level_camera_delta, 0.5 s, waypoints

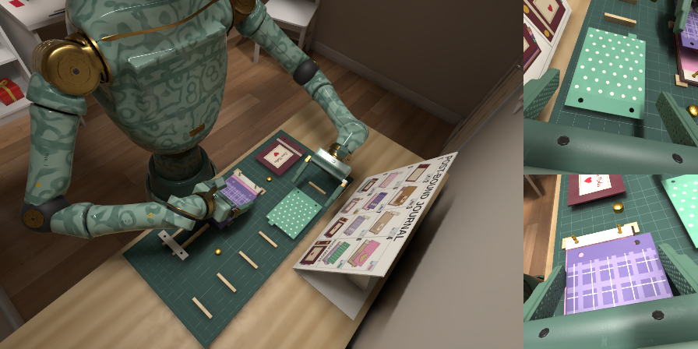R -13 722 460, 57 53 63, 75 -1 -66, 103. L 211 713 474, -55 55 -63, -75 0 66, 110. Base. Camera 780, 7 80 59, 100 -9 0

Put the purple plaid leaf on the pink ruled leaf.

R501503526500500500492 L500500500
